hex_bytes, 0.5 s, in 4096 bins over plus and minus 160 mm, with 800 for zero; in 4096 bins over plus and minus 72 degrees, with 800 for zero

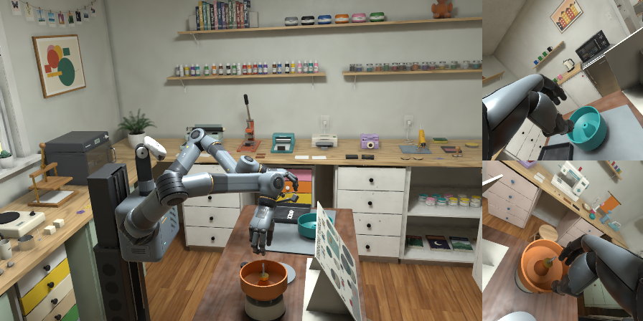R 46 723 1250, 0 100 2, -49 2 -87, 44, tips 17 17 123, 26 77 124, 6 77 124, -13 40 67. L 174 695 1667, 45 89 2, -89 45 -5, 44, tips 17 -17 123, 26 -77 124, 6 -77 125, -15 -78 121. Base. Camera 943, -1 31 95, 100 5 0

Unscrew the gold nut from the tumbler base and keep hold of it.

8B1A008618037FE9508A28008008008008008008008008008008008008008008008008008008B3800800800800800800800800800800800800800800800
